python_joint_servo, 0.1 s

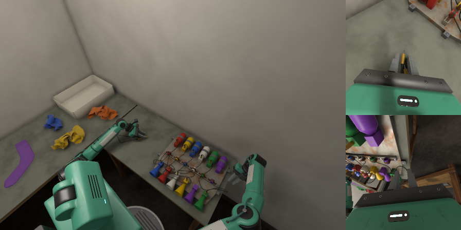R joints 96 28 -125 48 -45 97 -1, 682 -308 105, -48 21 -85, 15 -94 -31, 22. L joints 1 39 10 105 71 -75 137, 557 395 19, 49 -51 -70, -72 -69 0, 24. Torso joints 624. Base. Camera 154 -285 1145, 48 44 -76, 69 -73 1
right.servo_j([1.677, 0.481, -2.175, 0.835, -0.782, 1.685, -0.025])
right.gripper.move(0.022)
left.servo_j([0.021, 0.677, 0.168, 1.838, 1.242, -1.311, 2.394])
left.gripper.move(0.024)
torso.move(0.624)
base.move(0.000, 0.000, 0.000)

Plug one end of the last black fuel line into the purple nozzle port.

left.servo_j([0.031, 0.664, 0.150, 1.806, 1.232, -1.297, 2.372])
left.gripper.move(0.015)
